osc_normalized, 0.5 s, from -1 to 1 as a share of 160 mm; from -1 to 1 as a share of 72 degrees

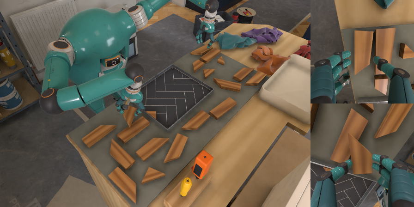R 463 -164 87, -14 -9 -99, -85 -51 17, 44, tips 0 -31 145, 12 30 147, -12 30 147. L 374 520 71, 1 1 -100, 99 -13 1, 53, tips 0 35 146, 12 -35 147, -12 -35 147. Base. Camera 963 -525 841, -45 47 -76, 71 70 1

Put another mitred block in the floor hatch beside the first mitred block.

[0.419, 0.551, -0.012, -0.038, 0.052, 0.149, 0.54, 0.000, 0.000, 0.000, 0.000, 0.000, 0.000, 0.000, 0.000, 0.000, 0.000, 0.000, 0.000, 0.000, 0.000, 0.000, 0.15, 0.000, 0.000, 0.000, 0.000, 0.000, 0.000, 0.000, 0.000, 0.000, 0.000, 0.000, 0.000]
